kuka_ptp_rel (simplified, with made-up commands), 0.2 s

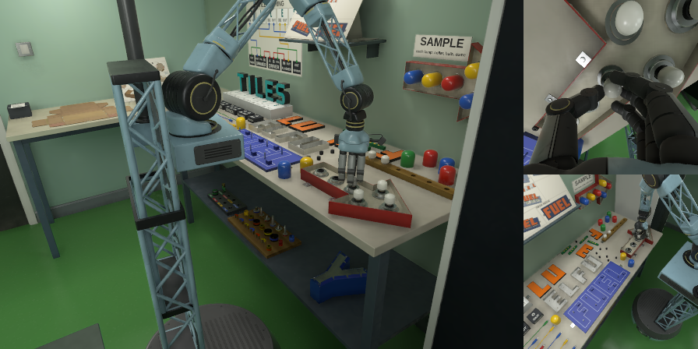R joints -20 45 -40 125 59 32 65, 561 -124 78, -1 0 -100, -65 -76 0, 24, tips 0 -21 175, 30 6 173, 0 26 179, -30 12 175. Torso joints 700. Camera -164 -1074 630, 34 84 -42, 92 -39 -4

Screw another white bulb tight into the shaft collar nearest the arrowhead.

PTP_REL {A1 -2.60, A2 1.87, A3 -3.55, A4 -0.10, A5 3.18, A6 2.64, A7 17.44}
GRIP(8.6)
SET_thumb({thumb_x 0.0, thumb_y -0.9, thumb_z 0.5})
